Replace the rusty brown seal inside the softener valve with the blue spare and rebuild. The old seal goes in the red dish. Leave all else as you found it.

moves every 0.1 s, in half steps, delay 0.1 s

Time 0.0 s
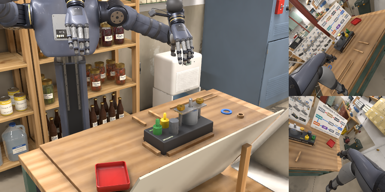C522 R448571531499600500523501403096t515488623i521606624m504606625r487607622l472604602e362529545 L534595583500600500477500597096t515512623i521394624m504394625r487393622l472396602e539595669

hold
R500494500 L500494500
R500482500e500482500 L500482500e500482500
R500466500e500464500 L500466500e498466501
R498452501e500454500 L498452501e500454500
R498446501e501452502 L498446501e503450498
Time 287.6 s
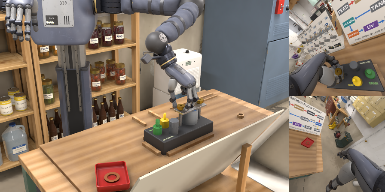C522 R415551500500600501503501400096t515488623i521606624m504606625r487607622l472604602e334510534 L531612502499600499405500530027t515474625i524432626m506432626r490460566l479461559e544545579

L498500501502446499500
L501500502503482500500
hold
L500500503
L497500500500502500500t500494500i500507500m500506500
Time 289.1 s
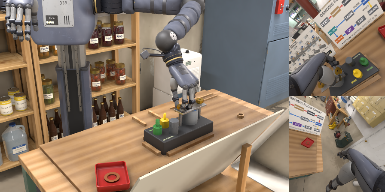C522 R415551500500600501503501400096t515488623i521606624m504606625r487607622l472604602e334510534 L531612502500600501458500591018t516470624i525437626m506436625r490460561l479460555e550544597

L500500500501580502500t500482494m500509496l500500498
L500500500498572501500
L501500502498568501500r500499498l500499498
L501500502500568500500t500485495i498508497m500507497
L500500500500568500500t499487496e499496483
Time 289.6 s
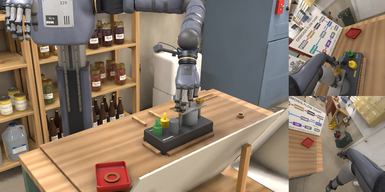C522 R415551500500600501503501400096t515488623i521606624m504606625r487607622l472604602e334510534 L531612502500600501523499597018t516470624i525437626m506436625r491459558l479459552e550544601

L500500500500566500500t500485495r499499499l500499499
L500500500500568500500t500482494i498510497m499509497
L500498500500578500500t500481494r499499499
L500498500498590501500r500498499
L500500500498602501500i498511497
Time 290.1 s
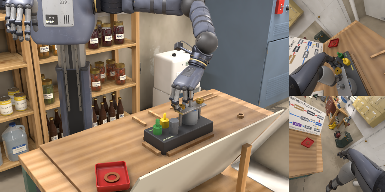C522 R415551500500600501503501400096t515488623i521606624m504606625r487607622l472604602e334510534 L531612502500600500580499560018t516469624i524437626m506437625r490458556l478458551e548546590

L499498498500610500500
L499500498502612499500
L497500500502614499500e440506387
L498498501500590500500
L498498501502546499500
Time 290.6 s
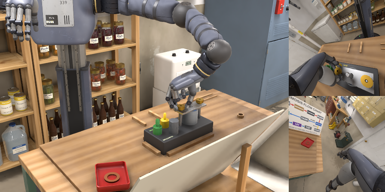C522 R415551500499600501503501400096t515488623i521606624m504606625r487607622l472604602e334510534 L531612502499600500595501469018t516470624i524437626m505437625r490457556l478458551e536549565

L498498501
hold
hold
L500498500500496500500t499491497i499505498m500504498
L500498500500494500500t501500500i500500501m500501500
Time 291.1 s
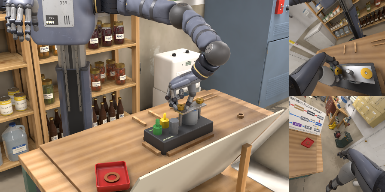C522 R415551500500600501503501400096t515488623i521606624m504606625r487607622l472604602e334510534 L531612502500600500594501465018t516470624i524437626m505437625r490457556l478458551e535549563

L498498501499488498500t500501500i500499500m500499500
L500498500499476498500t500502500i500498500m500497500
L501500502500442500500t500503499i500496499m500496499e535490549
L501500502500408500500t500502500m500497500
L501500504500390500500i500497500m500498500
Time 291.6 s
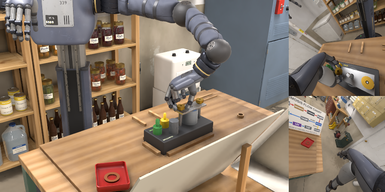C522 R415551500500600501503501400096t515488623i521606624m504606625r487607622l472604602e334510534 L531612501501600501600499506026t516474624i524433626m505433625r490457556l478458551e542548574

L501498504500388500500t499500500r500500503l500500503
L500498503498396501500r500501504l501502505
L498500501497404500500m501500500r500502507l500501503
L497502500499412498500r500502505l500501502
L497498500499424498500r500502503l500500502
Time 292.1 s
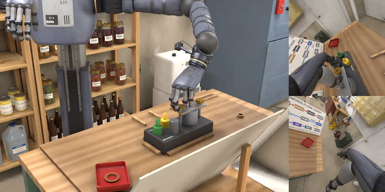C522 R415551500500600501503501400096t515488623i521606624m504606625r487607622l472604602e334510534 L531612502501600501556499583027t516474624i524432626m506433625r490459563l478460555e550545597

L500498500498430501500i500501499r500500502
L498500501498432501500r500500502
L497500500500434500500r500500502l500500502
L499500498500434500500
L500500500500432500500
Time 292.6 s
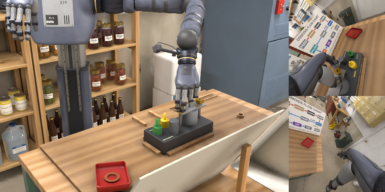C522 R415551500500600501503501400096t515488623i521606624m504606625r487607622l472604602e334510534 L531612502500600501497499600027t516474624i524433625m506433625r490460565l478460558e550544601

L500500500500424500500l501501501
L502498499499412498500l501501501e495500458
L500498497499404498500
L500498497499394498500
L499502498500388500500e472506405
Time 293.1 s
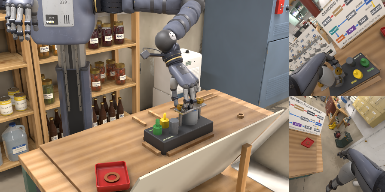C522 R415551500499600500504501400096t515488623i521606624m504606625r487607622l472604602e334510534 L531612502500600500425500566027t516474624i524433625m506433625r490460566l479461559e548545590

L499500498502386499500
L500498497502404499500
L498500501503446500500
L500500503503482500500
hold
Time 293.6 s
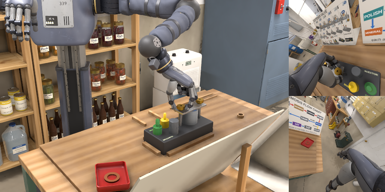C522 R415551500500600501503501400096t515488623i521606624m504606625r487607622l472604602e334510534 L531612502500600500400500507027t516474624i524433625m506433625r490460566l479461559e542546574

hold
L500500500500504500500t499496500i500503500m500505500
L499500498500506500500
L500500500500512500500t500496500i500503500m500505500
L501500502500524500500t500501500i500503501m500500499
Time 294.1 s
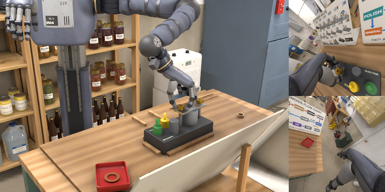C522 R415551500500600501504501400096t515488623i521606624m504606625r487607622l472604602e334510534 L531612502500600500401500511021t515472624i524435625m506436626r490460566l479461559e542546575

L500500500500558500500i500504501
L500500500500592500500i500502500m500499500
L500500503500610503500t500492498i499502498m500505499
L500500503500612503500t501485497i499505498m499508498r500500497l500500497e527486591
L498498501498602501500t501480494i498508497m499510496
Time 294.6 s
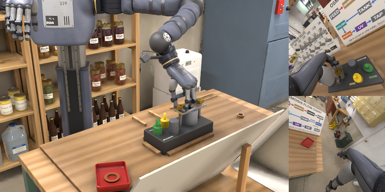C522 R415551500500600501504501400096t515488623i521606624m504606625r487607622l472604602e334510534 L531612502500600501438499579020t516471624i524436625m506437625r490460565l479461559e549545593

L498498501498590501500t501482495i499509497r500500497
L498500501498582501500i498510497r500500497l501499498
L500498500498576501500t500484495m500510497l501499498
L500498500498570501500t500483495r500500497l501499498
L501498502500568500500t500485495i499509497m500508497r500500497l500500498
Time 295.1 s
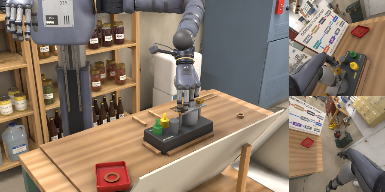C522 R415551500500600501503501400096t515488623i521606624m504606625r487607622l472604602e334510534 L531612502500600501508499600018t516470624i523437625m506437625r490460560l479460555e550543601

L501500502500566500500t500489497i499507498m500507497l500500498
L500500500500566500500t500487496i499508498r500499497l500500498
L501498502500568500500t500485496m500508497l500499498
L501498502500576500500t500482494i499509497m500509496
L500500500498588501500t499485495r499499499
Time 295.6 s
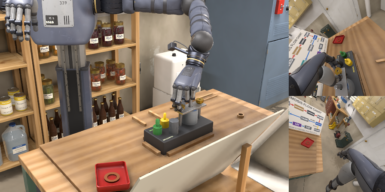C522 R415551500500600501503501400096t515488623i521606624m504606625r487607622l472604602e334510534 L531612502501600501565499576018t516470624i524436625m506437625r490459557l479459551e549545594

L500500500498598501500t499483495i499510497
L500498500500606500500r499498499
L500498500502612499500e454514388
L500500500502614499500
L500498500502602499500e441500398
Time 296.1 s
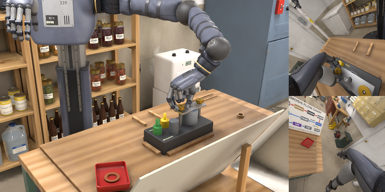C522 R415551500499600500503500400096t515488623i521606624m504606625r487607622l472604602e334510534 L531612502500600499599500490018t515470624i524437625m506437625r490457556l478459551e540549570

L498498501503560500500
hold
hold
Lt501483495i498508498
L500498500t501490497i499504498m500505498
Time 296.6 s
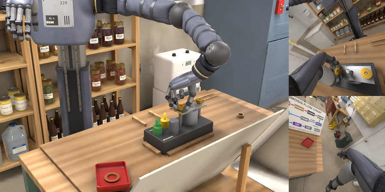C522 R415551500499600501504501400096t515488623i521606624m504606625r487607622l472604602e334510534 L531612502499600500593501464018t514470624i524438625m506437625r490457556l478459551e535549563

L500498500500498497500t501498500i500501500m500501500
L500498500499494498500t500501500i500499500m500499500
L500498500500486500500t500502500i500498500m500498500
L501500502500470500500t500503500i500497500m500497500
L498500501500436500500
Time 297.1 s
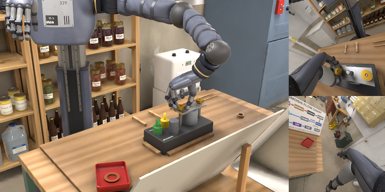C522 R415551500500600501503501400096t515488623i521606624m504606625r487607622l472604602e334510534 L531612502500600500597500476023t514473624i524435625m506435625r490457556l478459551e537549566

L500500503500404500500i500498500e554488595
L503498503500388500500m500499500r500501502l500501504
L501498504498388501500r500502506l500501503
L498498501498398501500t501500500i499499500r500501504l501502506
L497500500499406498500l501501504
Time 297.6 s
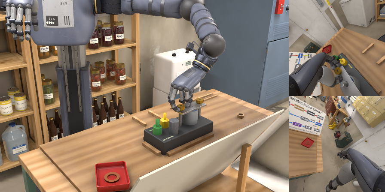C522 R415550501500600500503501400096t515488623i521606624m504606625r487607622l472604602e334510534 L531612502500600501577499563026t514474625i524433625m506433626r490459560l478460555e548546591

L497500500499414498500r500500502l501501504
L498498501498424501500l500500502
L498500501498432501500r500500502
L498500501500434500500r500500502l500500501
L499500498500434500500r500500502
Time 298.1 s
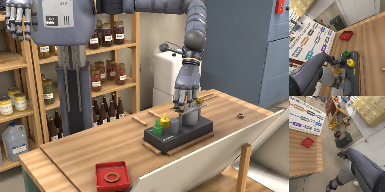C522 R415551500500600501503501400096t515488623i521606624m504606625r487607622l472604602e334510534 L531612502500600501519499598027t515474625i523432625m506433626r490459563l478461559e550544601

L499500498500432500500r500500502
L499500498500430500500e500496487
L502498499499422498500r500501501
L502498499499412498500r500501501
L499500498500402500500
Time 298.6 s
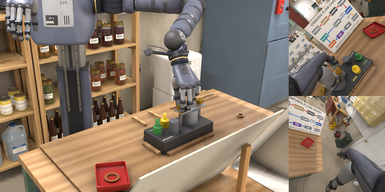C522 R415551500499600501504501400096t515488623i521606624m504606625r487607622l472604602e334510534 L531612502500600500452500588027t515474625i523432625m506433626r490460565l478461559e550544596

L500500497500394500500e479504417
L500500497502388499500
L500498497502384499500
L498502501502410499500
L497502503502456499500
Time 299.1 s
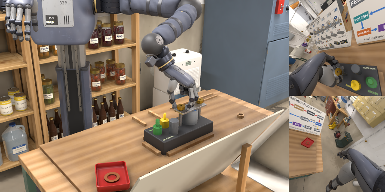C522 R415551500500600501503501400096t515488623i521606624m504606625r487607622l472604602e334510534 L531612501500600499401500512027t515474625i523432625m506433626r490460566l478461559e542547575

hold
hold
hold
hold
hold
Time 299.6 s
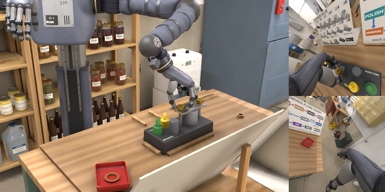C522 R415551500500600501504501400096t515488623i521606624m504606625r487607622l472604602e334510534 L531612502500600500400500507027t515474625i523432625m506433626r490460566l478461559e542547574

L499500498
L500500500500498500500
hold
L500500500
hold
L499500498500502500500t500495500i500504500m500505500
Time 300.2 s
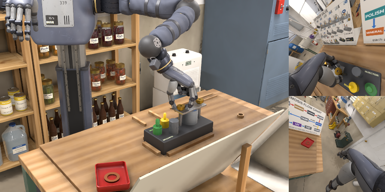C522 R415551500500600501503501400096t515488623i521606624m504606625r487607622l472604602e334510534 L531612502500600500400500506027t515474625i523432625m506433626r490460566l478461559e542547573

L500500500500504500500t500494500i500505500
L498498501500506500500i500505500m500506500
L500498503500512500500t500500499i500505500m500500499
L501500502500522500500t500495498i500503499m500504498
L500500500500556500500t500487496i499505498m500507497r500500498l501500498e522490546
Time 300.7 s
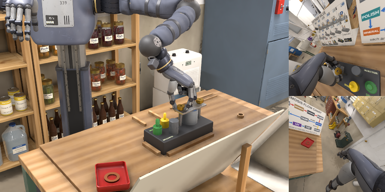C522 R415551500500600501503501400096t515488623i521606624m504606625r487607622l472604602e334510534 L531612502500600500401500516020t515472624i524437626m506436625r490460566l478461559e543547576

L498500501500592500500t501480494i499507497m500509497r500500497
L500498503498610501500t501480494i499508498m500509497l501499497
L501498502498612501500r500500497
L500498500500602500500i498508497m500509496r500500497l501500498
L500500500500590500500i498509497l500500498
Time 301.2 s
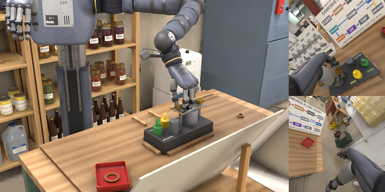C522 R415551500500600501504501400096t515488623i521606624m504606625r487607622l472604602e334510534 L531612502500600501453500588017t516469624i524437625m506437625r490460562l479460556e550544596

L500500500500582503500r500500497l500500498
L500498500500576503500
L500498500500570500500t500482494r500499497l500499498
L500500500499566498500
L502500499500566500500
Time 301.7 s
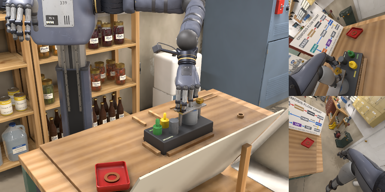C522 R415551500500600501503501400096t515488623i521606624m504606625r487607622l472604602e334510534 L531613502500600501519499598017t516469624i524437625m506437625r490459558l478459553e550544601

L502498499500568500500t499482494r500499498l500499498
L500498500498568501500e496500470
L502498499498576501500
L500498497500590500500r500498499
L499500498500602500500
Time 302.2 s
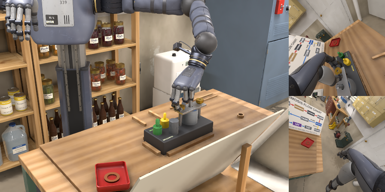C522 R415551501500600500504501400096t515488623i521606624m504606625r487607622l472604602e334510534 L531613502500600500577500564017t517469624i524437625m506437625r490458556l478458551e548545591

L499500498500610500500
L499498498500614500500
L499500498503616500500
L499498498503598500500e440500400
L497498500502554499500
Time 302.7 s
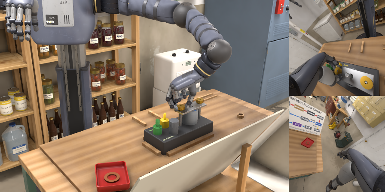C522 R415551500499600500503500400096t515488623i521606624m504606625r487607622l472604602e334510534 L531613502499600499596501472017t517469624i524437625m506437625r490457555l478458551e536550565

L497498500502518499500
L498498501502504499500t497482494m500508497
hold
Lt498489497i499505498m500505498
L497498500502496499500t501498500i500501500m500501500
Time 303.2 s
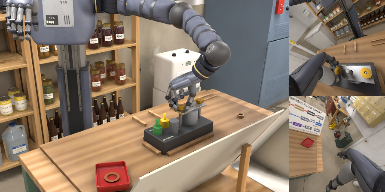C522 R415551500499600501503501400096t515488623i521606624m504606625r487607622l472604602e334510534 L531613502500600500593500464018t516469624i524437625m506437625r490457555l478458551e535549563

L497498500502492499500t501501500i500499500m500499500
L499498498500488500500t501502500i500497500m500498500
L500500500500468500500t500502500i500497500m500497500
L500500500502430499500
L500500503502400499500i500499500m500498500
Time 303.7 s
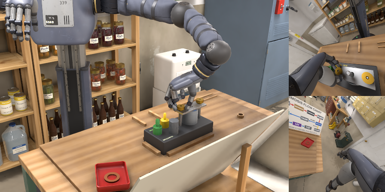C522 R415551500500600501503501400096t515488623i521606624m504606625r487607622l472604602e334510534 L531613501500600500600500492025t517473625i524433625m506433626r490457555l478458551e539549570

L501498504500388500500t500501499
L501498504498390501500e543478604
L500498503497398500500
L498500501499406498500r500502502l501502502
L498500501500416500500r500502504l500501503
